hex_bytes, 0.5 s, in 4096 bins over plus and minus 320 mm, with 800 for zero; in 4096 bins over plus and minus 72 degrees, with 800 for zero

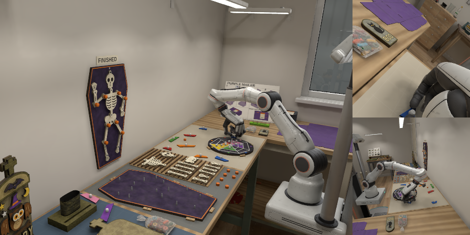R 400 639 1804, 0 100 0, 93 0 -37, 5, tips 24 48 154, 25 86 156, 9 62 104, -14 57 93, -30 55 84. Base. Camera 641, 1 28 96, 100 -5 0

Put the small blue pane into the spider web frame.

800800800800800800FED8018197F98067ED7F58017FD7C88018037D780A80A7D9800800800
